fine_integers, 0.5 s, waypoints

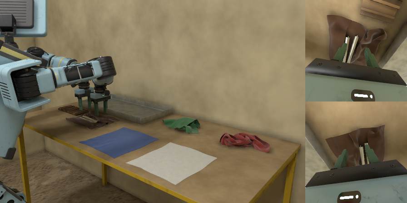R 555 -83 871, 0 0 -100, -100 0 0, 52. L 553 65 872, 0 -1 -100, 100 1 0, 54. Base. Camera -471 -1357 1366, 73 63 -26, 65 -76 1
55546,-8299,87070,-22211,22196,-81,5245,55261,6495,87249,22102,22251,-183,5384,0,0,0

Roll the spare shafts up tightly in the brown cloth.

59864,-9407,87466,-22211,22196,-81,4645,58924,7054,87578,22110,22254,-114,4384,-1,3,0
